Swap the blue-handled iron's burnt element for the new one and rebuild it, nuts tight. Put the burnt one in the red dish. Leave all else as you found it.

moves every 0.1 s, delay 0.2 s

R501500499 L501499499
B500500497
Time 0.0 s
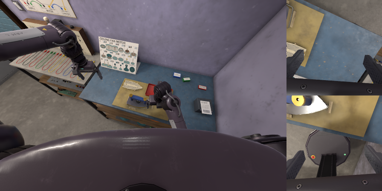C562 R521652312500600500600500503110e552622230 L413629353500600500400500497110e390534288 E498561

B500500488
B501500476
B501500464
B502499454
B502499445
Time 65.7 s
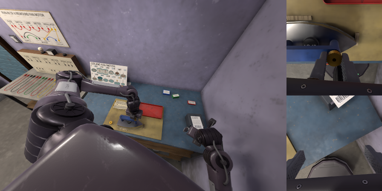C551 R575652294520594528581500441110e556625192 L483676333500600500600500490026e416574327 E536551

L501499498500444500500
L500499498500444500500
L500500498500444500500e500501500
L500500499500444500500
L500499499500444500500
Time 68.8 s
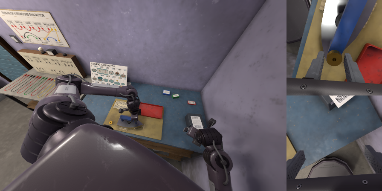C551 R575653294520594528581500441110e556625192 L483677333500600500513500599036e415577325 E536551

L500499498501556500500
L500499498500556500500
L500499499500555500500
L500500499501555500500e505495505
L501499499501556500500
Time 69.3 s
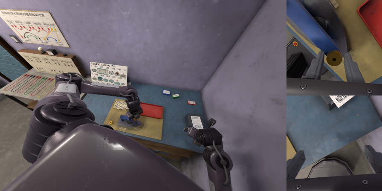C551 R575653294520594528581500441110e556625192 L483676333500600500593500537036e416575326 E536551

L500499499500556500500
L500499498500556500500
L500499498501556500500
L500499498501556500500
L500499499500556500500
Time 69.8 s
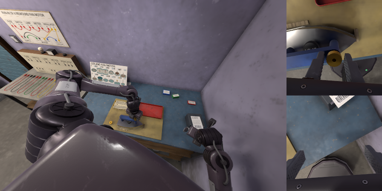C551 R575652294520594528581500441110e556625192 L483676333500600500577500436036e417573328 E536551

L501499499500555501500
L501499499500555500500
L500500498500556500500
L500499499501556500500
L500499498500552500464e504495504
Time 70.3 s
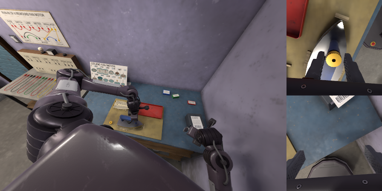C551 R575652294520594528581500441110e556625192 L483676333500600500482500402036e417571329 E536551

L500499499500532500500
L500499499500511500500
hold
hold
hold
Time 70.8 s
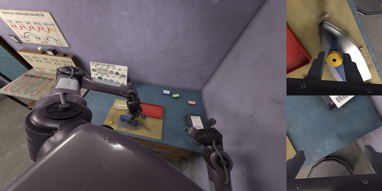C551 R575652294520594528581500441110e556625192 L483676333500600500429500430026e418570330 E536551

L500499499500496500500
L500499499500476500500
L500499499500455500500
L500499499500446500500
L500499499500445500500
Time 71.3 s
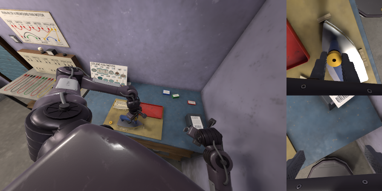C551 R575652294520594528581500441110e556625192 L483676333500600500449500414025e418571329 E536551

L500499498500445500500
L500499498500444500500
L500499498500444500500
L500499498500444500500
L500499498500444500500e501502500
